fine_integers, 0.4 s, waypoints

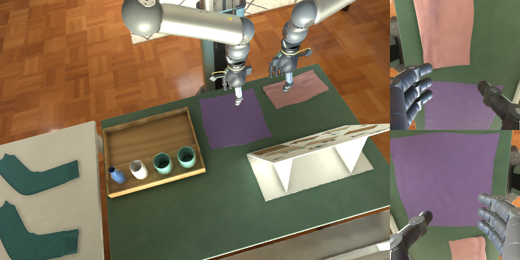R 392 -109 130, 2 -1 -100, -100 4 -2, 68, tips 0 -43 145, 23 42 147, 0 42 147, -23 42 147. L 392 88 131, 3 0 -100, 100 -5 3, 67, tips 0 43 145, 23 -41 147, 0 -42 147, -23 -41 147. Base. Camera 965 -345 933, -50 5 -87, 26 96 -9
39209,-10920,13015,-21796,22578,-344,6759,0,-4322,14510,2303,4200,14678,0,4207,14699,-2303,4203,14704,39229,8792,13143,22586,21525,316,6731,0,4334,14492,2303,-4118,14708,0,-4166,14689,-2303,-4129,14706,0,0,0

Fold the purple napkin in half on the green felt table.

41134,-22488,13001,-21429,23109,-12,6831,0,-4370,14511,2303,4238,14680,0,4244,14701,-2303,4240,14705,43307,-2313,13228,23114,21223,2,6803,0,4382,14493,2303,-4155,14710,0,-4204,14691,-2303,-4167,14708,20,-5,-5
